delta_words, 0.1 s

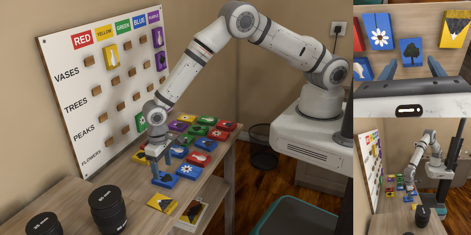R -106 618 775, 0 100 0, -47 0 -88, 72. Camera 1436, -4 47 88, 100 9 0

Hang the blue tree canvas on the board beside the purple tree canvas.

R down 30 tipaway 0 open 1
